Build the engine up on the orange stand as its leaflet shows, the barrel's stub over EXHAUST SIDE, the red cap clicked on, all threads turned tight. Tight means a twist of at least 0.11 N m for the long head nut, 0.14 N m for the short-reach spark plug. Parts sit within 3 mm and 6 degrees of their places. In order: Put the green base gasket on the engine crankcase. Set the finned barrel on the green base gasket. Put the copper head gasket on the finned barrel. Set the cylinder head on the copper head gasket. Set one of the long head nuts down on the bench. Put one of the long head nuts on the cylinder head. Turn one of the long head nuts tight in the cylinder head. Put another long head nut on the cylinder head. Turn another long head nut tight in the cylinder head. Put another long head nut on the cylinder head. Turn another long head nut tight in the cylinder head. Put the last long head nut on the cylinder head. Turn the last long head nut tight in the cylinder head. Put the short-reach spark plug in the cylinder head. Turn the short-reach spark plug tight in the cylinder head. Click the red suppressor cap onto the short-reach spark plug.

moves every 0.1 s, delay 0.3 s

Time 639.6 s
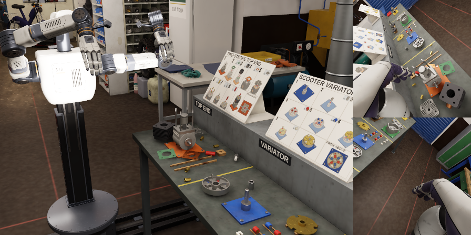C521 R414581601500600500541500409096t515488623i521606624m504606625r487607622l472604602e324557620 L478589697500600500459500591096t515512623i521394624m504394625r487393622l472396602e478605770

hold
R500498500 L500498500
R500491500e500491500 L500491500e500491500
R500482500e500482500 L500482500e500482500
R500474500e500475500 L500474500e500475499
R499471500e501474501 L499471501e501473497
R500472500e501474502 L500472500e501474497
R500475500e500476501 L500475500e501475499
R501478500e500478500 L501478500e500478500
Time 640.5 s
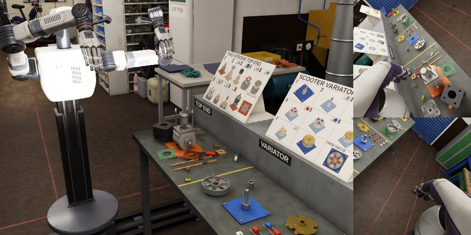C521 R414575601500600500541500409096t515488623i521606624m504606625r487607622l472604602e324551620 L479583697500600500459500591096t515512623i521394624m504394625r487393622l472396602e478599769

R500478500e500478499 L500478500e500477501
R500480500e499478499 L500480500e499478502
R500486501e499481498 L499485500e498482505
R500493500 L500493500
hold
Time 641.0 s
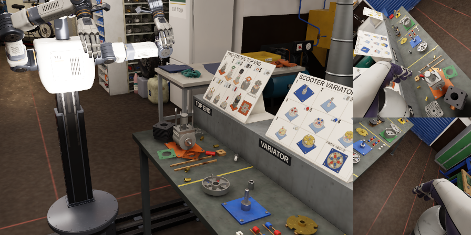C521 R414562601500600500541500409096t515488623i521606624m504606625r487607622l472604602e324540621 L479571697500600500459500591096t515512623i521394624m504394625r487393622l472396602e479587769

R500500499
hold
hold
hold
hold
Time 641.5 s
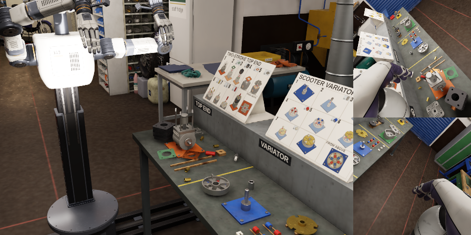C521 R414559601500600500541500409096t515488623i521606624m504606625r487607622l472604602e324535620 L479567697500600500459500591096t515512623i521394624m504394625r487393622l472396602e478583770

L500500500
L500501499500501500500
L500503498
L500504498500502501500
L499504498500502501500
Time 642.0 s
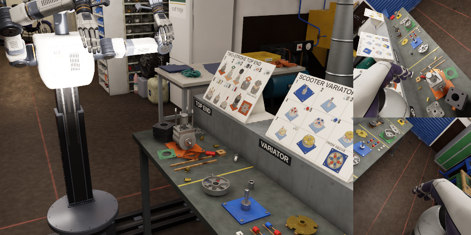C521 R414559601500600500541500409096t515488623i521606624m504606625r487607622l472604602e324535620 L479567697500600500459500591096t515512623i521394624m504394625r487393622l472396602e478583770

Re500499500 L499504498500503501500e501504498
L499506497500504501500
L499506496500504501500
L499508495501505501500
Re501500500 L498508494500505501500e501505497
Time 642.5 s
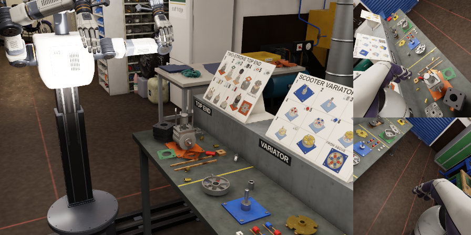C521 R414559601500600500541500409096t515488623i521606624m504606625r487607622l472604602e324535620 L478569696499600500463500593096t515512623i521394624m504394625r487393622l472396602e478583770

L498509493500506501500e501508497
L497509492499506501500e501508496
L497511491500507502500e501507497
L496511491499508502500e501509496
L495512490499509502500e501510497
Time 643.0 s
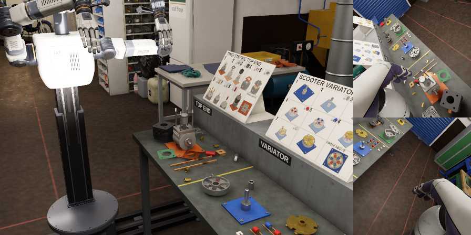C521 R414559601500600500541500409096t515488623i521606624m504606625r487607622l472604602e324535620 L477573693497600500471499596096t515512623i521394624m504394625r487393622l472396602e478586769

L494512489499509502500e501508496
L493512487499509502500e502508494
L492512486499510502500e503509491
L490512485498511502500e503510490
L489512484498511502500e503509490
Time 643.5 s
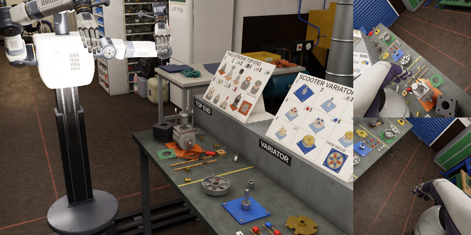C521 R414559601500600500541500409096t515488623i521606624m504606625r487607622l472604602e324535620 L475579688494600500485499599096t515512623i521394624m504394625r487393622l472396602e479590768

L488511483498512502500e503507491
L487511483498512502500e503506490
L485510482498512502500e504506487
L484510482498512502500e504506486
L483509482498513501500e504503485
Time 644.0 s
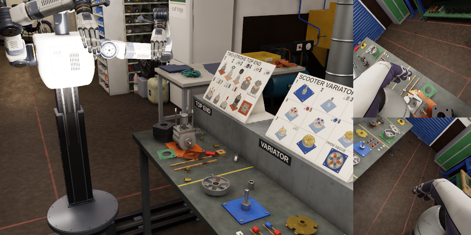C521 R414559601500600500541500409096t515488623i521606624m504606625r487607622l472604602e324535620 L470584680491600499504502600096t515512623i521394624m504394625r487393622l472396602e480594763

L482509482498513501500e504503485
L481508482498513500500e505503483
L480507482498513500500e505502483
L480506483498513500500
L480506484498513500500e504498485
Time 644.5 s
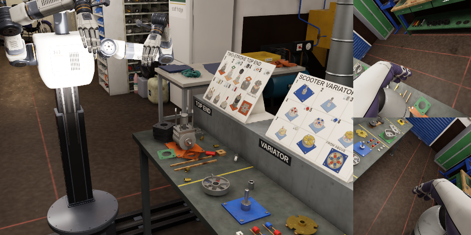C521 R414559601500600500541500409096t515488623i521606624m504606625r487607622l472604602e324534620 L461589672489599498525505597096t515512623i521394624m504394625r487393622l472396602e482595757

L480506485499513499500e504495483
L480505486499512499500e504494485
L481504486499511499500e504493486
L482505488499510498500e503491487
L483504490499510498500e503491490
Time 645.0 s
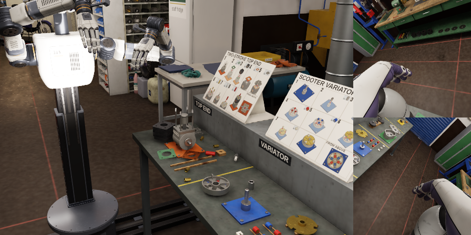C521 R414559601500600500541500409096t515488623i521606624m504606625r487607622l472604602e324535620 L452592664490599499545506589096t515512623i521394624m504394625r487393622l472396602e484595749

L484504491499510498500e502489489
L485504492499509498500e502490490
L487504493500508498500e502490491
L488505494500507498500e502491494
L489504494500506498500e502490494
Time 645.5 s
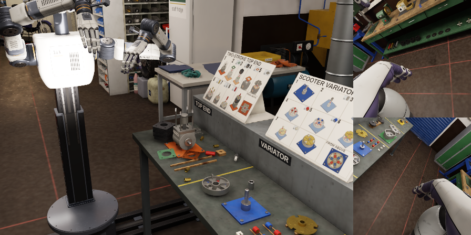C521 R414559601500600500541500409096t515488623i521606624m504606625r487607622l472604602e324535620 L443594658493600499560505580096t515512623i521394624m504394625r487393622l472396602e486591742

L490503496500506498500e501491493
L492503497500505498500e501491495
L493503497500505498500e501491496
L494503497500504498500e501492496
L495502498500503499500e501493496
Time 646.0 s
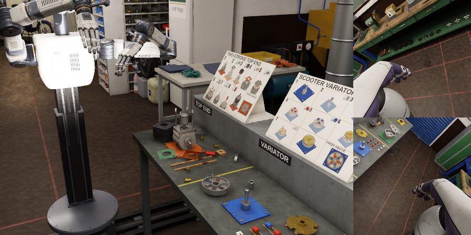C521 R414559601500600500541500409096t515488623i521606624m504606625r487607622l472604602e324535620 L438596656497600500569503572096t515512623i521394624m504394625r487393622l472396602e487586738

L496502499500503499500e501495498
L497502499e500496498
Re500499500 L498501499500502499500e500496499
Le500497500
L499500500
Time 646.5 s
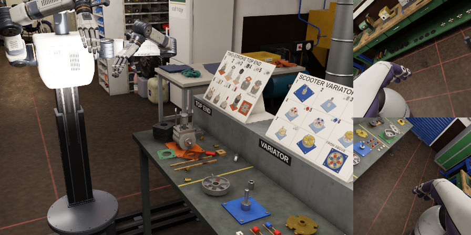C521 R414559601500600500541500409096t515488623i521606624m504606625r487607622l472604602e324535620 L436597655499600500574501568096t515512623i521394624m504394625r487393622l472396602e487582737

hold
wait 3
R501502502501499499500
R503504504503499498500
R506506507506498496500
R509508511510497493500e496505496
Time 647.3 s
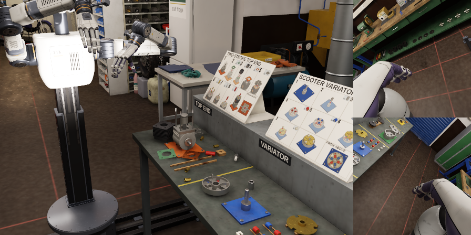C521 R414559601500600500541500409096t515488623i521606624m504606625r487607622l472604602e324535620 L435597654500600500574500567096t515512623i521394624m504394625r487393622l472396602e487581736

R511510516513496491500e493506494
R512511520516495489500e491506493 L500500500
R514509525520495487500e490509491
R514507529523496485500e488511490
R514504533527497483500e487513488
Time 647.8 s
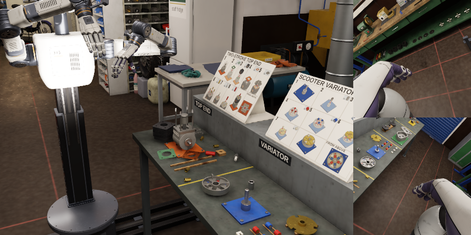C521 R418562606510598515545509411096t515488623i521606624m504606625r487607622l472604602e322537619 L435597654500600500574500567096t515512623i521394624m504394625r487393622l472396602e487581736

R513499535530498482500e485515487
R512492536535499481500e484516487
R510485536539500480500e483518487
R507477533543503480500e481520487
R503469526546505481500e480520488
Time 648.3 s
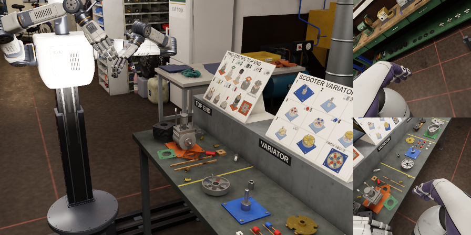C521 R426563623532578554556531423096t515488623i521606624m504606625r487607622l472604602e317542614 L435597654500600500574500567096t515512623i521394624m504394625r487393622l472396602e487581736

R500463517550508482500e478522488
R496458505553510483500e477524488
R493458491556512485500e476525489
R490460475559514487500e475524491
R487468460561516490500e474526492
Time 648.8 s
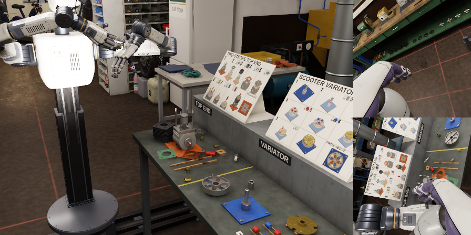C521 R429547637553509584565559452096t515488623i521606624m504606625r487607622l472604602e308551608 L435597654500600500574500567096t515512623i521394624m504394625r487393622l472396602e487581736

R484479447562517493500e473527493
R481494437563518495500e473526495
R478511431564520498500
R475531428564521502500
R471549433563521504500
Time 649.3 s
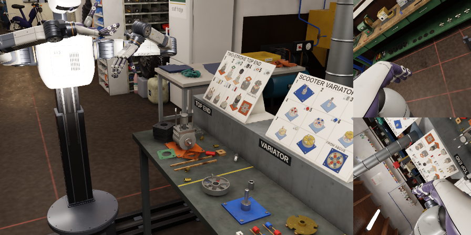C521 R424529619565433536572570502096t515488623i521606624m504606625r487607622l472604602e296562604 L435597654500600500574500567096t515512623i521394624m504394625r487393622l472396602e487581736

R468566440561522507500e473525501
R464579452560522510500e472523503
R459588466558522513500e472518505
R452591479557522514500e472516507
R446583488555523513500e473514508
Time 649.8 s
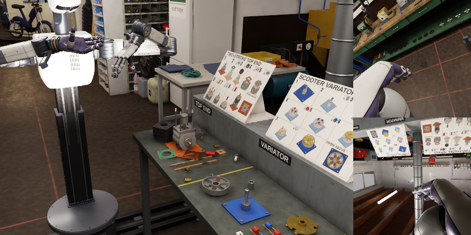C521 R411550584563450441577549541096t515488623i521606624m504606625r487607622l472604602e283574603 L435597654500600500574500567096t515512623i521394624m504394625r487393622l472396602e487581736

R441570493553525510500
R437553496552527506500
R437536498550530502500
R438520499547531498500
R443508502543532496500
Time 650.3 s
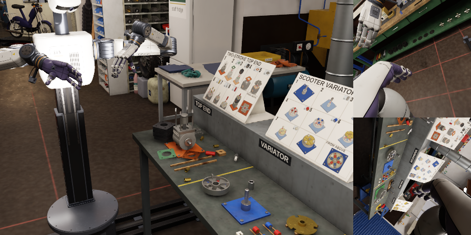C521 R384593574534535413587523543096t515488623i521606624m504606625r487607622l472604602e269582606 L435597654500600500574500567096t515512623i521394624m504394625r487393622l472396602e487581736

R447500504539530495500e474500514
R454495507535528494500
R460493509531525495500
R466491510527522495500
R472491510523518496500
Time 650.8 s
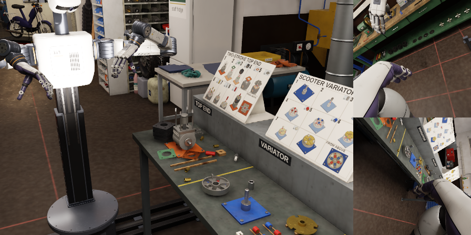C521 R355602577502587452600499503096t515488623i521606624m504606625r487607622l472604602e255582614 L435597654500600500574500567096t515512623i521394624m504394625r487393622l472396602e487581736

R477492510519515497500
R482492509515512498500
R486494507512509499500
R491496505508506499500
R495498502
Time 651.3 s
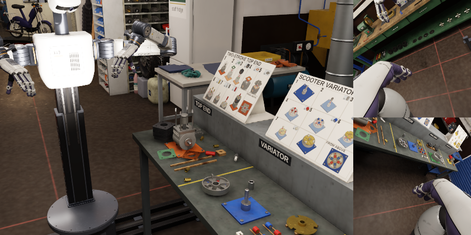C521 R340599584499600490595498470096t515488623i521606624m504606625r487607622l472604602e246581620 L435597654500600500574500567096t515512623i521394624m504394625r487393622l472396602e487581736

R498499501501501500500
hold
hold
hold
B500504505
B500512516
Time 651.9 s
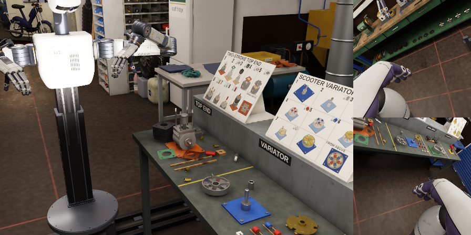C521 R337597586500600500593500462096t515488623i521606624m504606625r487607622l472604602e244581622 L435597654500600500574500567096t515512623i521394624m504394625r487393622l472396602e487581736

B500523531
B500533544
B502542556
B504549565
B506554571
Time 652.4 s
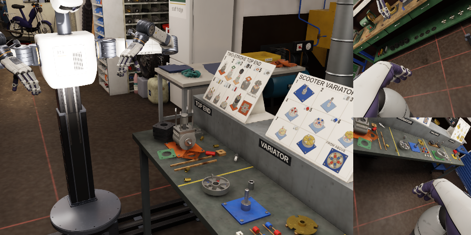C521 R349598588501600500595500468096t515488623i521606624m504606625r487607622l472604602e252581619 L443597662501600500570499571096t515512623i521394624m504394625r487393622l472396602e490581744

B509557575
B513558578
B516556577
B518552573
B519546566
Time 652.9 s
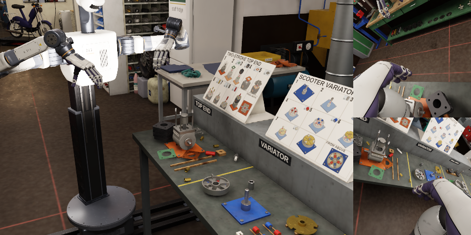C521 R410598604500600500600500493096t515488623i521606624m504606625r487607622l472604602e304581611 L482597699500600500550500586096t515512623i521394624m504394625r487393622l472396602e506581788

B518538556
B516529545
B512520532
B507511518
hold
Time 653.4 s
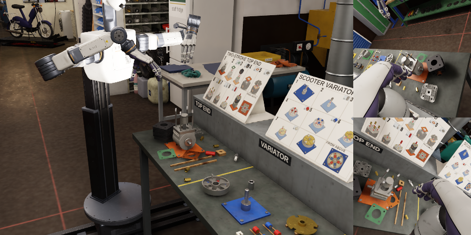C521 R466598628499600499599501517096t515488623i521606624m504606625r487607622l472604602e363581609 L514598738500600500528501596096t515512623i521394624m504394625r487393622l472396602e514581832

hold
hold
hold
hold
hold
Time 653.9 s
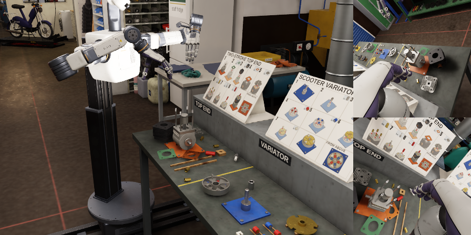C521 R474597632500600500598500521096t515488623i521606624m504606625r487607622l472604602e378581610 L517597744500600500524500597096t515512623i521394624m504394625r487393622l472396602e515581841

hold
hold
hold
Rm500499500
Ri498500500m500488501r500494501l500499501
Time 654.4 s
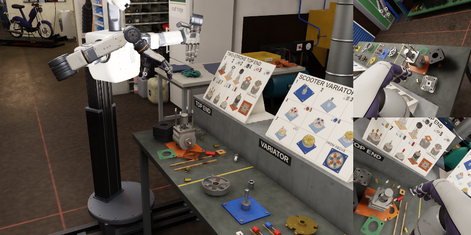C521 R475598633500600500598500521096t515488623i521606624m504606625r487607622l472604602e378581610 L518598745500600500524500597096t515512623i521394624m504394625r487393622l472396602e515581841

Ri496500500m500457488r500467498l502482507
Ri495500500m501442464r502438474l505451500
Rm502455454r502444453l507437474
Ri498500500m502479465r503468451l505456454
Rm501495485r502493472l503483458
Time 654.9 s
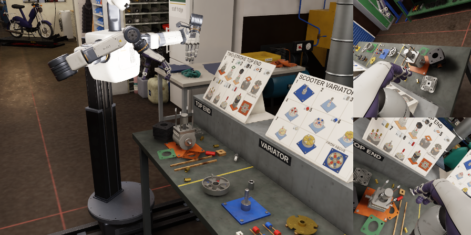C521 R475597633500600500598500521088t515488623i518605624m504577621r487585622l473594607e378581610 L518597745500600500524500597096t515512623i521394624m504394625r487393622l472396602e515581841

Rm501498493l500499480
Rm500500495r500500498l501500497
R501507499501500500500t500510501i500490501r500500496l501501498
R503520497504500500500t500512501i500489501
R505536494508500501500t500514501i500490501
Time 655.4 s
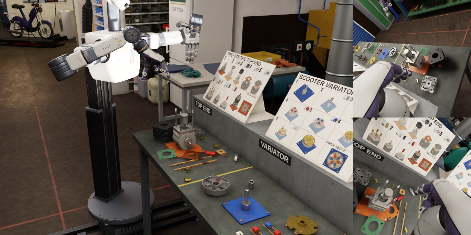C521 R475597633500600500598500521072t515488623i516605624m506543577r490540570l478538562e378581610 L518597744500600500524500597096t515512623i521394624m504394625r487393622l472396602e515581841

R506550492511500501500t500505500i500494500l500500499
R508557491512500501500t500503500i500495500
R508560491513500500500t500510501i500488501m500500498r500501498l500500498
R509561491513500500500t500502500i500499500m500499500r500501499l500499500
R508562491513500501500m500500501l500500501e505518501
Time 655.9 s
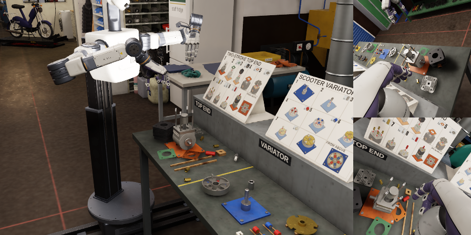C521 R477612631499599511598499521051t515502624i516592625m506544574r490540567l479539560e376585610 L518597744500600500524500597096t515512623i521394624m504394625r487393622l472396602e515581841

R508561490513500501500m500500501l500500501
R508560490513500500500
R508562491513500500500
R509562491512500500500
R509561491512500501500
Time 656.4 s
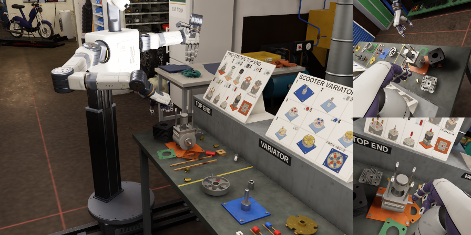C521 R481641627497595532598496521048t515504624i516590625m506543574r490541566l479539560e377594611 L518597744500600500524500597096t515512623i521394624m504394625r487393622l472396602e515582841

R509561491512499501500
R508556492512499500500e530532512
R506546494509500500500
R504531496506500500500
R501516498
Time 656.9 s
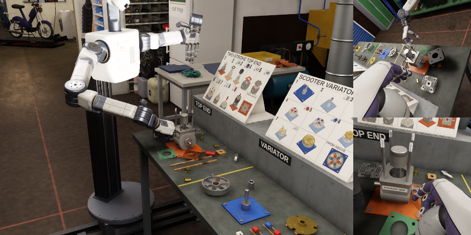C521 R485671623496586552598492520048t515504624i516590625m506544574r490541566l479539560e387610614 L518597744500600500524500597096t515512623i521394624m504394625r487393622l472396602e515582841

hold
R500500500
hold
R500501500
R500508500
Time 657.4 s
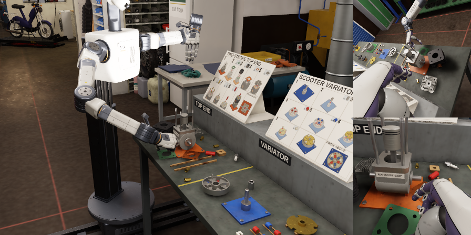C521 R486681622496581558597490520048t515504624i516590625m506544574r490541566l479539560e395618618 L518597744500600500524500597096t515512623i521394624m504394625r487393622l472396602e515581841

R500517500
R500522501
R500520500
R500517500
R500514500
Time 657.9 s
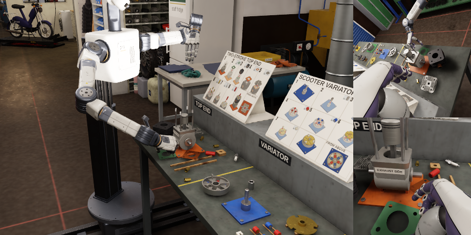C521 R486685623496581558597491520048t515504624i516590625m506544574r490541566l479539560e396620619 L518597744500600500524500597096t515512623i521394624m504394625r487393622l472396602e515581841

R500508500
Ri499500500
R499503501
Rt498501500
Rt498506500i500494500
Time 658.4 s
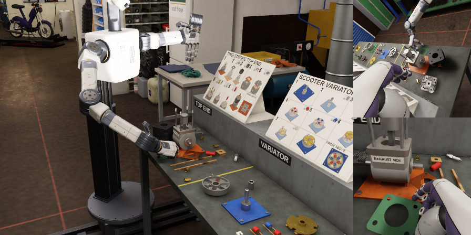C521 R486691622496581558598491520049t517503624i516590625m506544574r490541566l479539560e399624621 L518597745500600500524500597096t515512623i521394624m504394625r487393622l472396602e515581841

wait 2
Rt498505500i500494500
Rt498505500i500494500
Ri500494500
Rt499504500
Rt499516499i501483499m500500498r500500498l500500498
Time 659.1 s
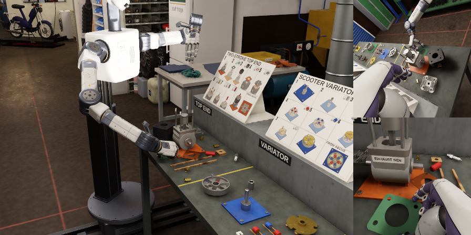C521 R486691622496581558598490520043t517507624i515586625m506544574r490541566l479539560e399624621 L518597745500600500524500597096t515512623i521394624m504394625r487393622l472396602e515581841

Rt500528496i502472496m500500497r500500497
Rt501534495i503466494m500500497l501500497
Rm500500497r500500497
Rm500500497r500500497l501501497
Rm500500497
Rm500500497r500500497l500500498
Rt500533494m500500497l500500498
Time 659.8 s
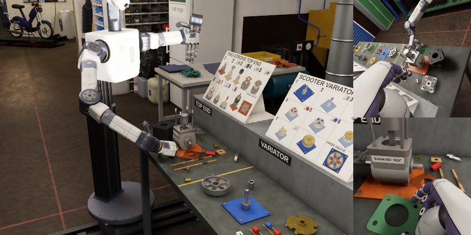C521 R486691622496581558598490520041t517508625i516585626m506544570r490541562l479539557e399624621 L518597745500600500524500597096t515512623i521394624m504394625r487393622l472396602e515581841

Rm500500497r499501497l500500498
R499499500
R499494500m500500497l500501498
R500489500
R501485500m500501498r500501499
R500480500
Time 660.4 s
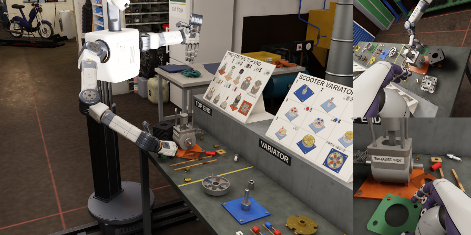C521 R486691622496581558598491520041t516508625i516585626m506544565r490541558l479540553e399624621 L518597744500600500524500597096t515512623i521394624m504394625r487393622l472396602e515581841

R500477500r500501499l500501499e493486492
R500482500e494489494
hold
hold
hold
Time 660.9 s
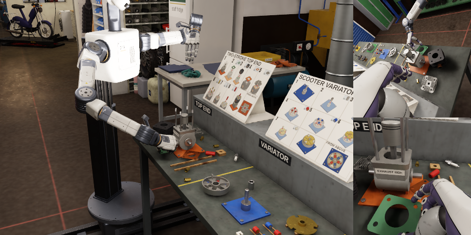C521 R486683622496582558597490520042t516508625i516585626m506545563r490542556l478541551e396620618 L518597744500600500524500597096t515512623i521394624m504394625r487393622l472396602e515581841

R497488499501505501500
R493474498500511501500
R488458496500518501500
R486450497500522501500
R485446497501524501500e451460492
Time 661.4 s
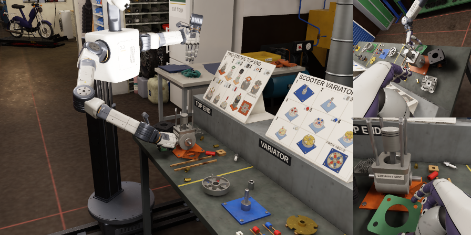C521 R486679622498581558598491516042t516508625i516585626m506545563r490542556l478542551e394618617 L518598744500600500524500597096t515512623i521394624m504394625r487393622l472396602e515581841

R486445497501524501500
R486445497501523502500
R486445497501524502500
R487445499501525502500
R490447503502526501500
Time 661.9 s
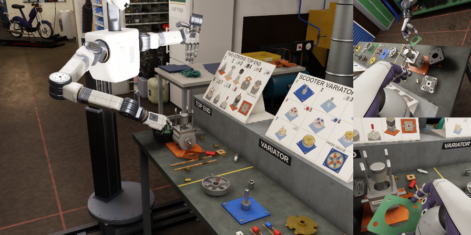C521 R480655620517581555598493479042t516508625i516585626m506545563r490542556l478542551e371602613 L518597744500600500524500597096t515512623i521394624m504394625r487393622l472396602e515581841

R500460513502525502500
R510474521502524502500
R520487528502523502500
R530499531502523501500
R538508535501524500500
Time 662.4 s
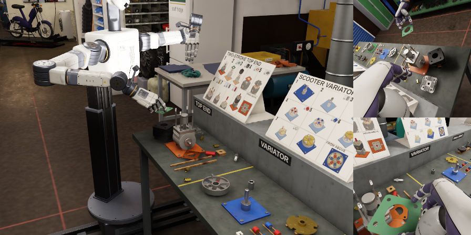C521 R476631622536582545581497442042t516508625i516585626m506545563r490542556l478542551e356588615 L517597745500600500524500597096t515512623i521394624m504394625r487393622l472396602e515581841

R542514535501525500500e568528490
R540513532501523500500
R533512525501519500500
R523509517501513500500
R511505509501507500500
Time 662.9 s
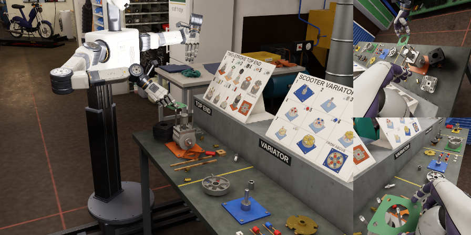C521 R493633638550581531553499415042t516508625i516585626m506545563r490542556l478542551e375596611 L518597744500600500524500597096t515512623i521394624m504394625r487393622l472396602e515581841

R503501503500503500500
R499500500
hold
hold
R500504500
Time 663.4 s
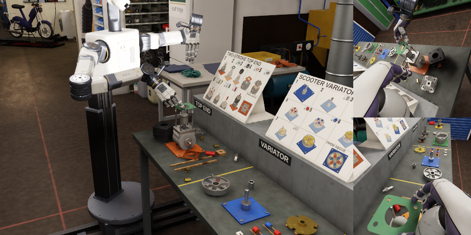C521 R501635643554581523539500408042t516508625i516585626m506545563r490542556l478542551e394603612 L518597744500600500524500597096t515512623i521394624m504394625r487393622l472396602e515582841

R499508500500500501500
R498510500
R499509500
R500508500
R500508500
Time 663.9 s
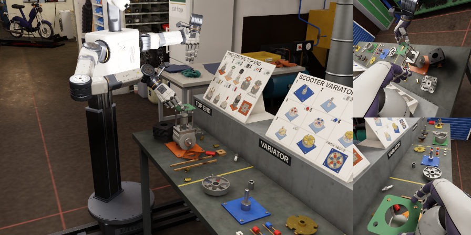C521 R500637643553581523539500408042t516508625i516585626m506545563r490542556l478542551e394604612 L518597744500600500524500597096t515512623i521394624m504394625r487393622l472396602e515582841

R500511500
R500514500
R500512500
hold
hold
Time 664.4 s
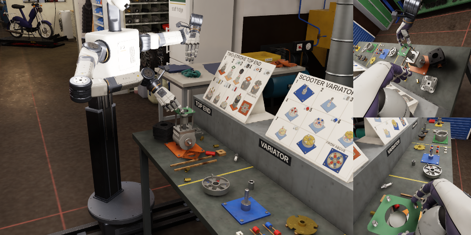C521 R500642643553581523539500408042t516508625i516585626m506545563r490542556l478542551e393605613 L518597744500600500524500597096t515512623i521394624m504394625r487393622l472396602e515582841

hold
R500510500
R500521500
R500530500e499509503
R500530500
R500529500
